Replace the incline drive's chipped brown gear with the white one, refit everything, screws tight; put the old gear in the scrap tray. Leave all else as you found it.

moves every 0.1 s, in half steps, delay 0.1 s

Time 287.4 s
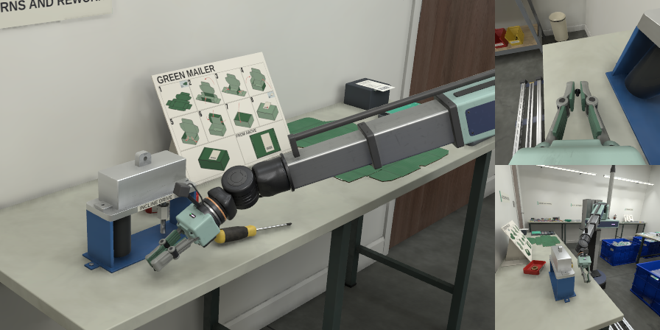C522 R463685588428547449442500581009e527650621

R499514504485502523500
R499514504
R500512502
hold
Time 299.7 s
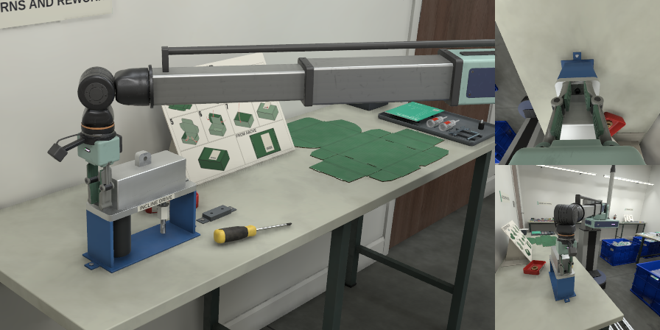C522 R433660603500600500427500568023e457602607

R502422500500498500500
R500394500500488500500
R502372500500472500500
R511366504500444500500
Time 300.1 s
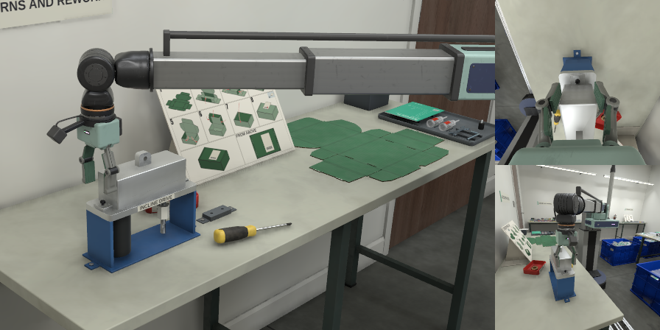C522 R433649603500600500426500567056e458592607

R526376511500418500500
R556418526500398500500
R584466540500388500500
R606520552502384500500
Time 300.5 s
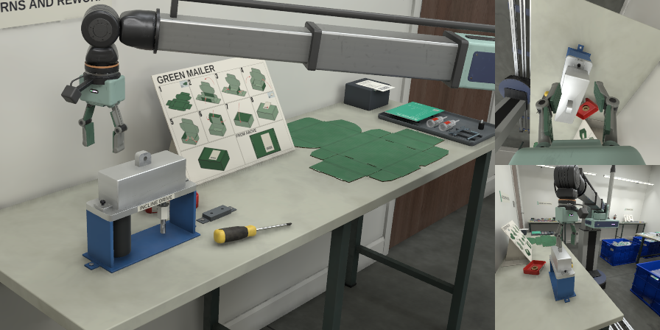C522 R436629605500600500406500534056e461574608

R619558557502384500500
R625582558500382500500
R625592558500382500500
R625594560500382500500
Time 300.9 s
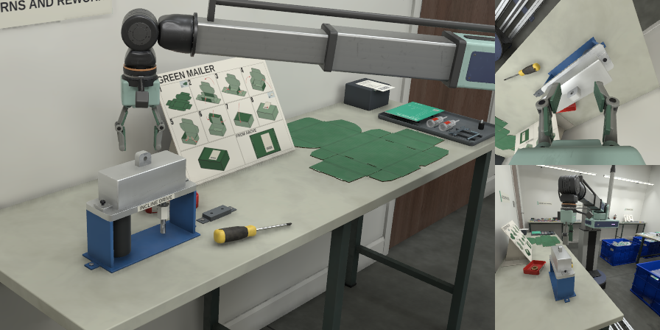C522 R454635613499600500404499471056e479580616

R623596560500384498500
R623596558500384498500
R623596558500384500500
R625596560500382500500
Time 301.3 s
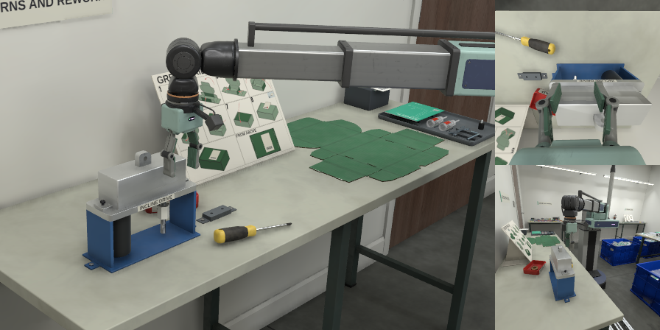C522 R474650623500600500441500419056e499593625

R623594560500382500500
R614586554502382500500
R599576547502386500500
R578558536500402500500
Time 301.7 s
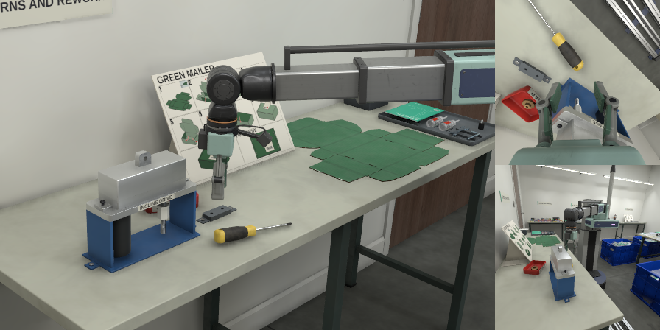C522 R494666632500600499503499400056e519607634

R556542526500424500500
R532524515500454500500
hold
hold
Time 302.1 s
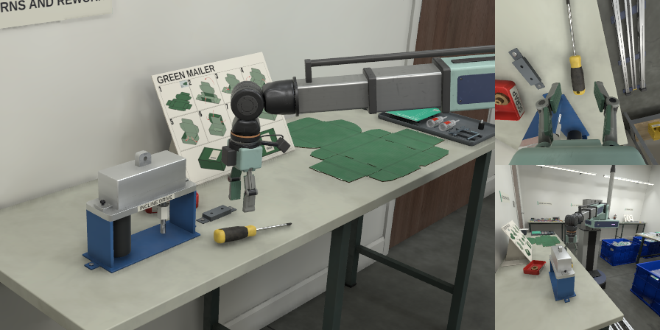C522 R505674637499600499548500412057e530613638

hold
hold
R491518496500498500500
R480538490
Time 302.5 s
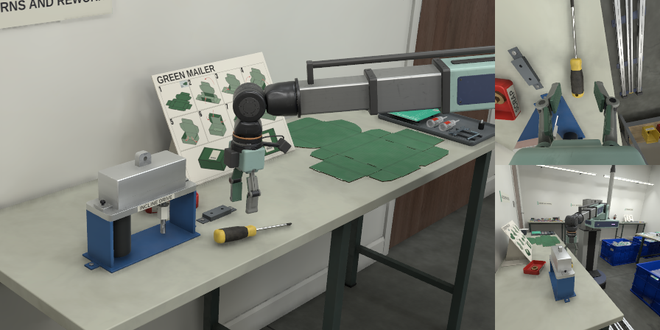C522 R505674638500600500551500414057e530614638

R470560486
R468572485
R478572489
R487566493
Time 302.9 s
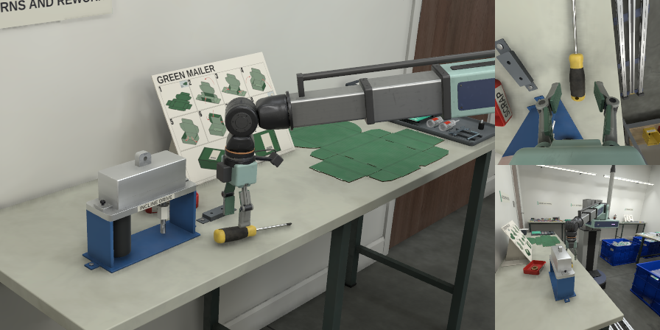C522 R501683636500600500552500414056e526621637

R495552497
R498538498
R500522500
R500512500
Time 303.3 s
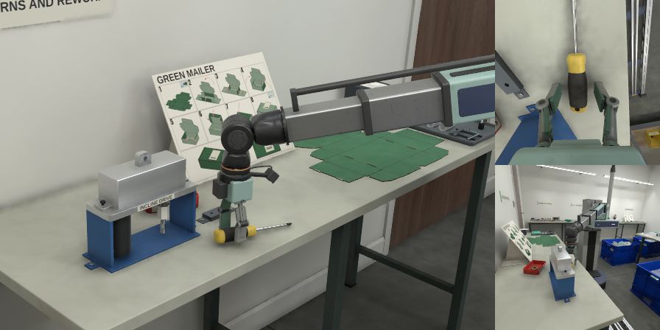C522 R500692635500600500551500414057e524629636

R500506500
R500502500
R500500500500500500471
hold
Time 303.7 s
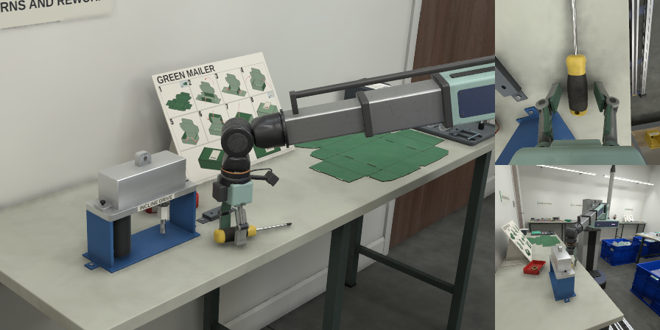C522 R500693635500600500551500414057e524630636

hold
hold
hold
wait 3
R500486500497500504500
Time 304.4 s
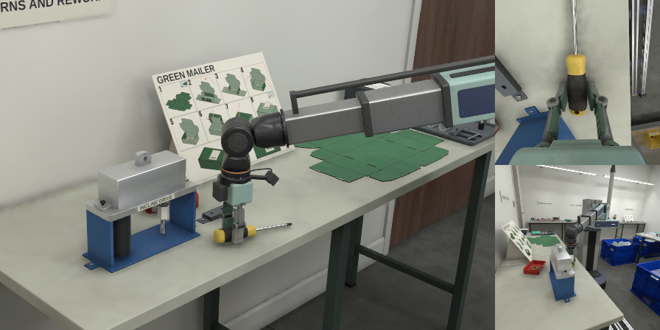C522 R500693635499600500551500414032e524630636

R500468500493498513500
R502438502485494525500
R502414502474492540500
R503392505462488556500
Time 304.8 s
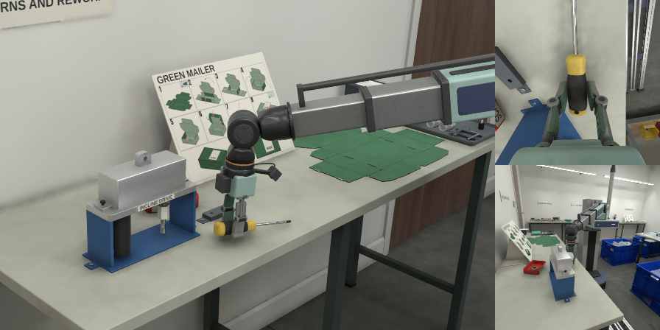C522 R500687635492599495553500415032e528627637

R501378504453486568500
R503380505446486577500
R503388505441486580500
R503408505439486579500
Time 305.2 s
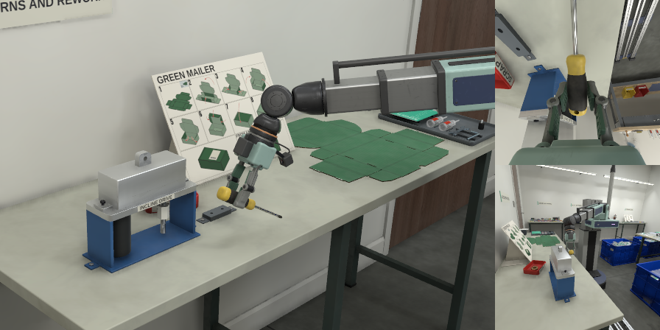C522 R500669635459585468560499420032e546616649

R503426507439486577500
R504448509438486575500
R504466509439486571500
R504484509442488566500
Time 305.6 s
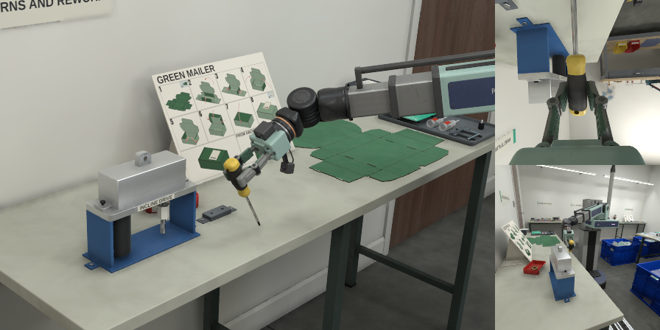C522 R501657636435546440567499426032e561623663

R504494509448490557500
R502502509458494545500
R503504507471494531500
R501508504482498517500
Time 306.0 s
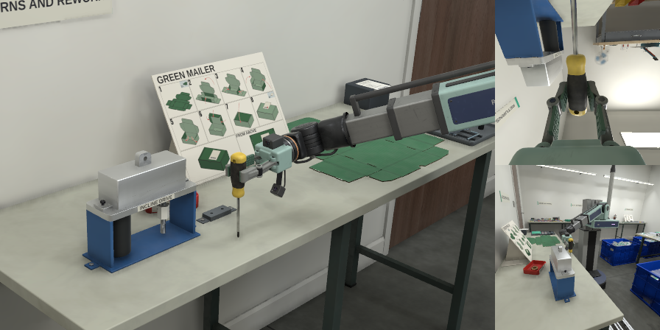C522 R502657637430507429571500430032e564642671

R502512502493498507500
R505514505510500490500
R511516508528498473500
R515516515543498458500
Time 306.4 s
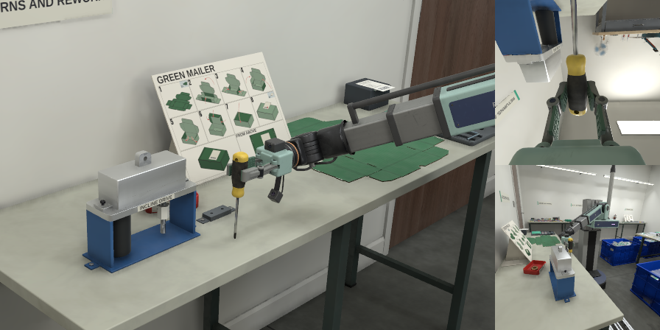C522 R503657638431502428572500431032e564647672

R516516520553500450500
R512516519555502448500
R510514512554502448500
R504512509553502450500
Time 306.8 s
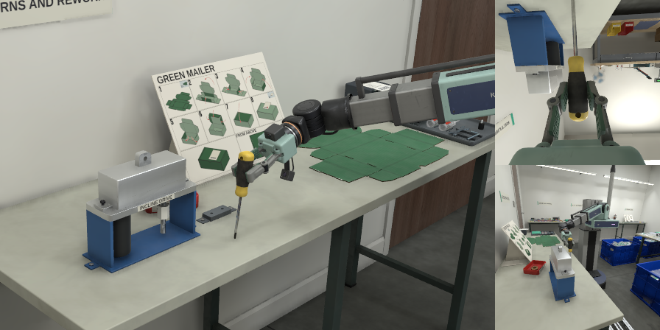C522 R505657640437538432573500431032e565631673

R501512504554502448500
R498512502555502448500
R498512502555502448500
R496512501555502448500
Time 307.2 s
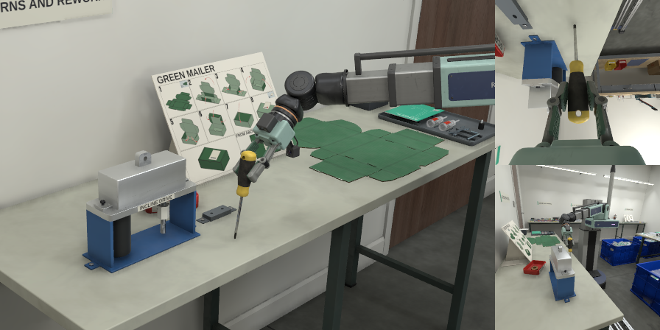C522 R506658641451570448573500431032e559616667

R496510501555502448500
R496510501555502448500
R496510501554500448500
R496510501541500459500
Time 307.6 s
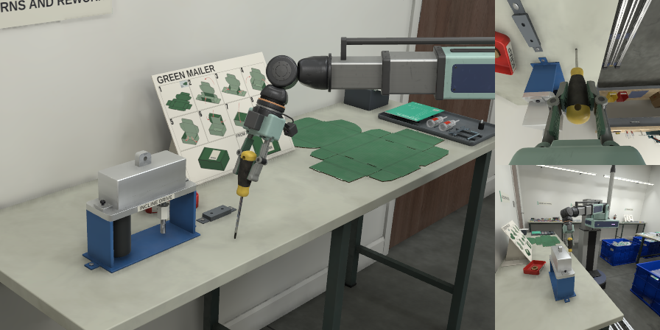C522 R506658641473592472572500431031e548604656

R496510501526502475500
R498510502513502488500
hold
hold
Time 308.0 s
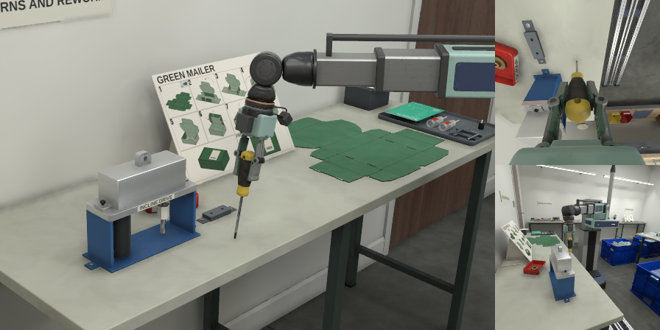C522 R506658641486598485572499431031e539601648

hold
R496494499
R496478499502498498500
R496448499504484499500
R498418500504466499500
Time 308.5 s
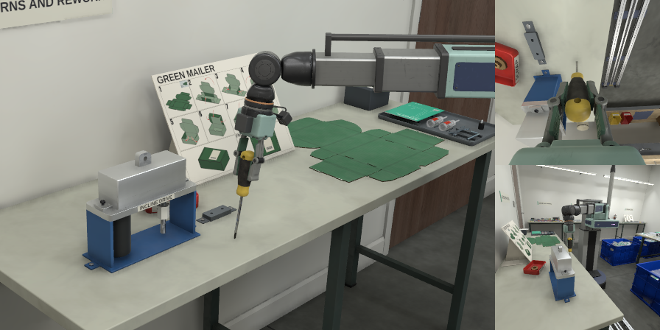C522 R506657641487598486572499431031e538600648

R493390496504444499500
R480372490505426497500
R454364476507416497500
R428368463507412497500
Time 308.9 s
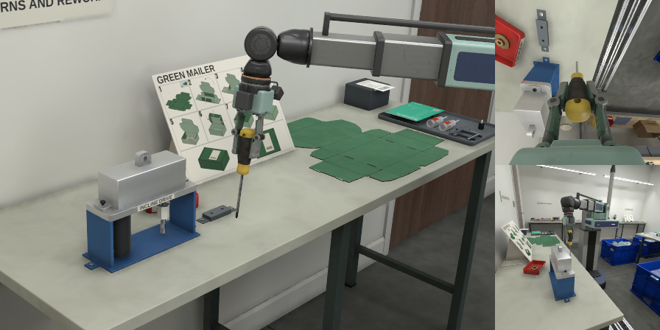C522 R505642640492599485587500451031e534587647

R402386449506412499500
R384402440506412499500
R373416433506410501500
R365424430508410502500
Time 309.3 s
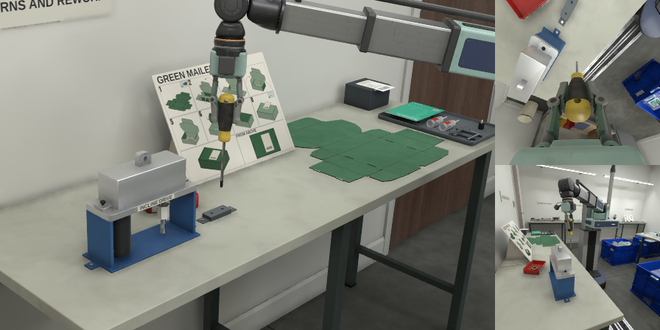C522 R491622633500599487600500498031e516569641

R363430429507410504500
R361434429507412504500
R361434429505412503500
R361438429505410505500
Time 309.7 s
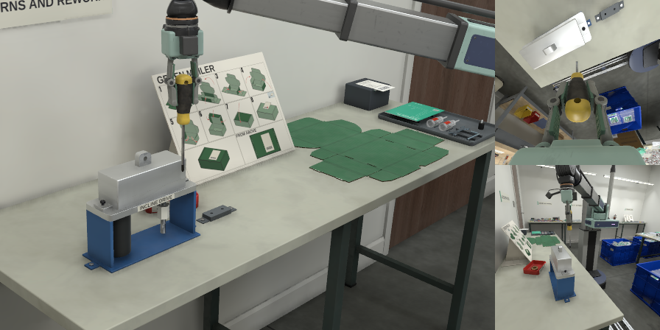C522 R469610622504600493588500547031e491558628

R361450429505410505500
R365470432505410507500
R385508442503410507500
R413542456503414507500
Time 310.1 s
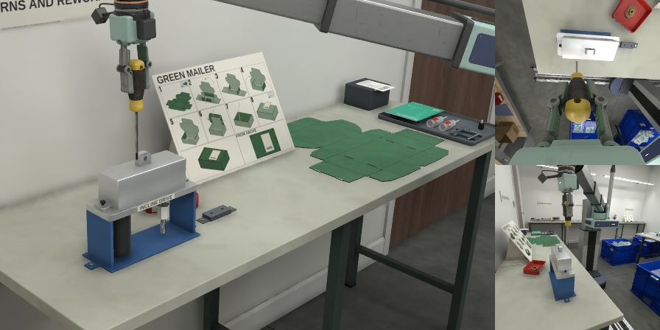C522 R447602611504600498555499583031e469550615

R448560473501426506500
R474556487501442506500
R491536496499464504500
R498518500
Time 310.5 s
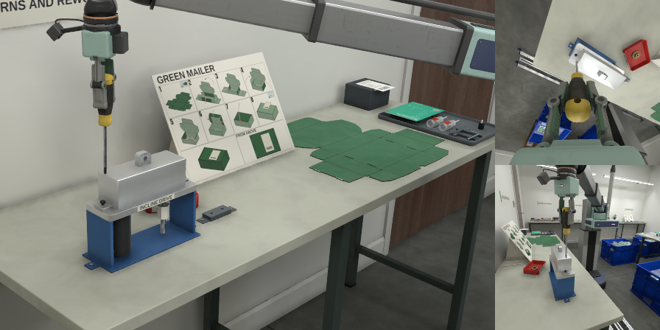C522 R435609605501600500515499599031e459556608

hold
hold
hold
hold
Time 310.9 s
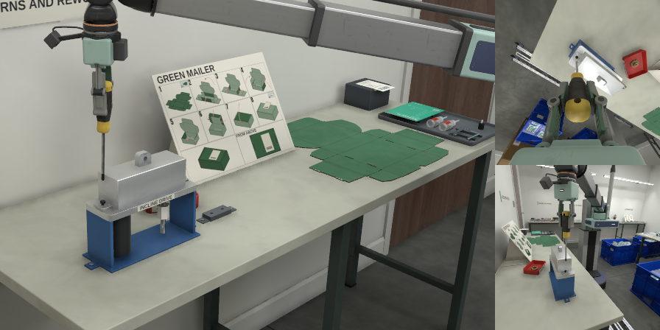C522 R435611605500600500507500600031e459558608

R498518500
R496538499
R496548499
R498546500
R500536500
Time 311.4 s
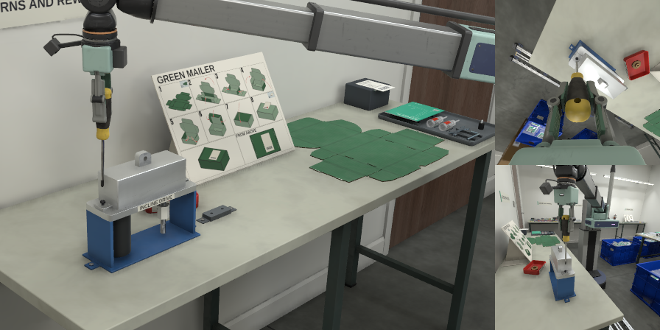C522 R435616605501600500507500600031e459563608

R502530500
R500524500
R500518500
R500514500
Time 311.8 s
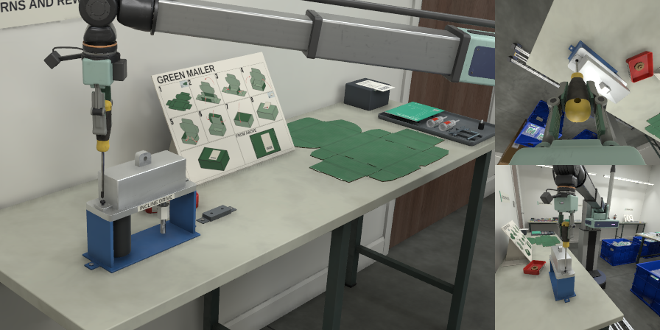C522 R435621605501600500507500600031e459567608

R500512500
hold
R500506500
hold
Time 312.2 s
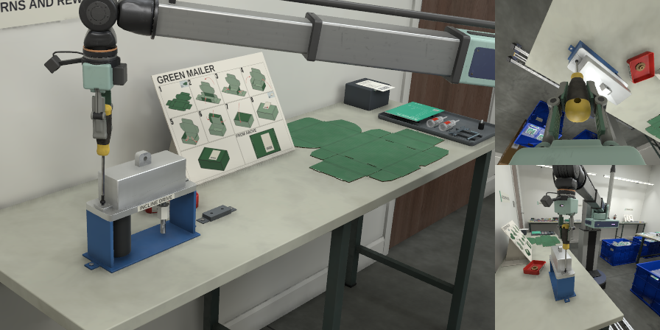C522 R435623605500600500507500600031e459569608

hold
R500506498500548500500
R499506496500598500500
R499506496500638500500
R497506495500652500500
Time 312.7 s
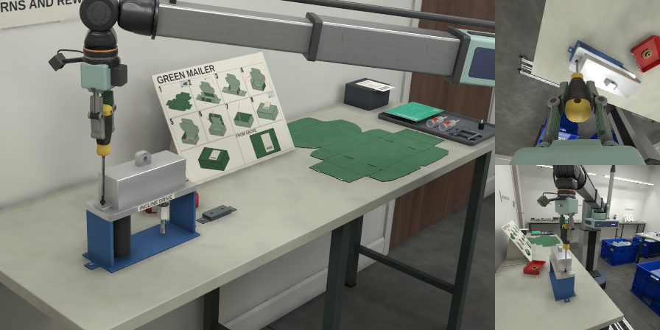C522 R435623605500600500536500593031e459569608

R497506495500658500500
R495506495500660500500
R495506495500660500500
R495506497500660500500
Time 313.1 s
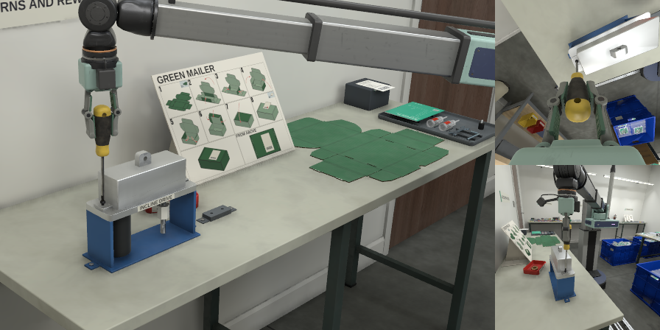C522 R435623604501600500594500533031e459569608

R494506499500660500500
R492506498500660500500
R492506500500660500500
R494506501500660500500
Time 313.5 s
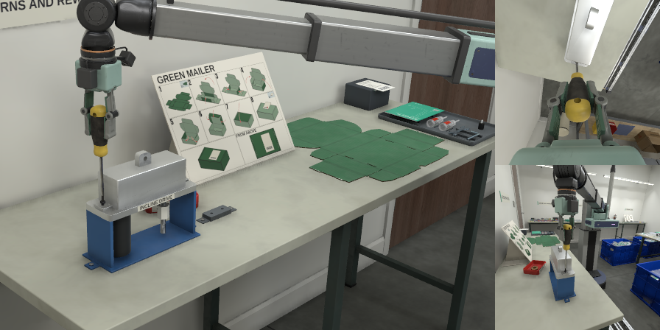C522 R434623604500600500586499449031e458569607

R493506503500660500500
R495506505500660500500
R497506505500660500500
R497506505500660500500
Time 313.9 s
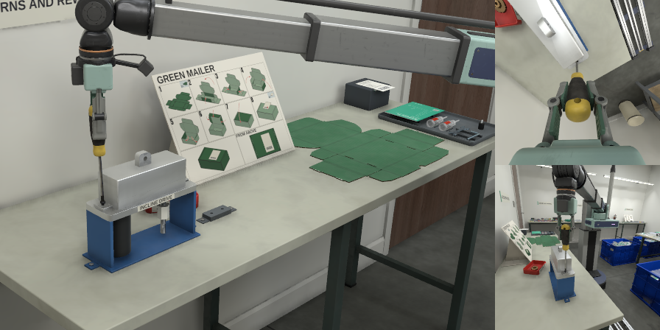C522 R433623604500600500515499401031e457569608

R499506506502660500500
R499506506500660500500
R501506504500660500500
R503506505500660500500
